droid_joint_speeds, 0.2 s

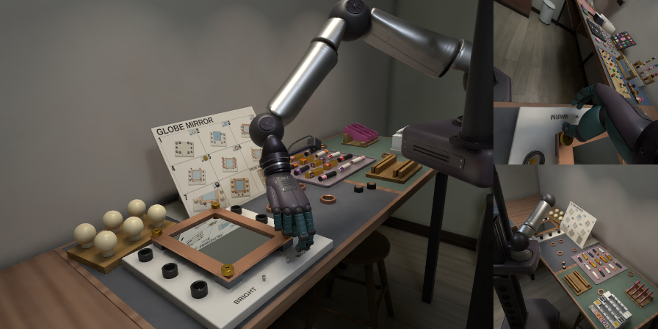R joints -60 65 38 81 2 48 -103, 5 502 64, 0 -1 -100, -100 -5 0, 39, tips 22 20 124, 24 75 125, 6 75 125, -10 40 66, -21 39 60. Torso joints 732. Base. Camera -599 739 436, 93 -22 -31, -24 -97 -6

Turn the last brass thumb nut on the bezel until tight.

[-0.04, 0.09, -0.09, -0.33, 0.05, 0.24, -0.09, 0.62, -0.010, 0.006, 0.000, 0.000, 0.000, 0.000, 0.000, 0.000, 0.000, 0.000, 0.000, 0.000, 0.000, 0.000, 0.000, -0.001, 0.000, 0.000, 0.00]
